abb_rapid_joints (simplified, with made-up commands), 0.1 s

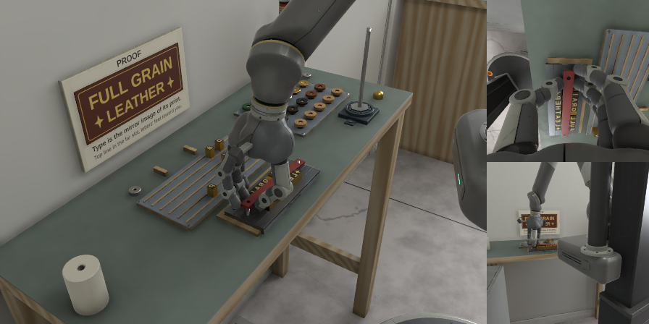R joints -19 20 -4 123 -4 33 24, 519 134 52, 14 6 -99, 93 -35 12, 14, tips 0 -19 175, 30 18 178, 0 19 178, -30 40 180. Torso joints 803. Base. Camera 333 833 631, 23 -79 -57, -97 -26 -3
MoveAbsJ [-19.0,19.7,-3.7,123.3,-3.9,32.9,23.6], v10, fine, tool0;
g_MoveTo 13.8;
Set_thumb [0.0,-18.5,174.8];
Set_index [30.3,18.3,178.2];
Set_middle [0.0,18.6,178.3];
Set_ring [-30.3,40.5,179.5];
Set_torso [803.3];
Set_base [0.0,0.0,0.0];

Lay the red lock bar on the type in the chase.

MoveAbsJ [-20.5,20.2,-4.7,122.9,-5.3,33.0,25.2], v60, fine, tool0;
g_MoveTo 0.0;
Set_thumb [0.0,-3.0,168.1];
Set_index [30.3,6.9,174.1];
Set_middle [0.0,6.2,174.1];
Set_ring [-30.3,40.6,179.5];
Set_base [-0.1,0.0,0.0];
